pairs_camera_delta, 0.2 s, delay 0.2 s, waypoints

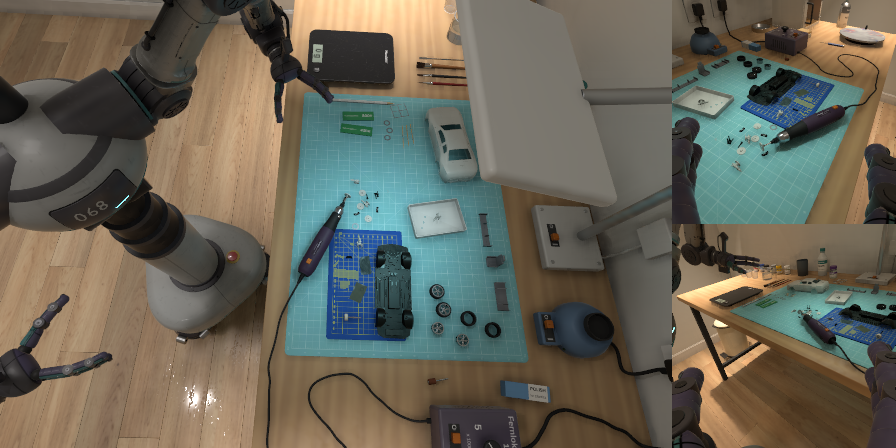R -332 138 461, 70 -55 45, 68 70 -20, 83, tips 0 -50 96, 8 49 97, -8 49 97. L -57 -210 637, 44 90 1, -88 43 -17, 83, tips 0 50 96, 8 -49 97, -8 -49 97. Camera 699, 4 -37 -93

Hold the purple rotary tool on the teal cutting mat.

R: position x=-1 y=+10 z=+26 | L: position x=-1 y=+10 z=+27
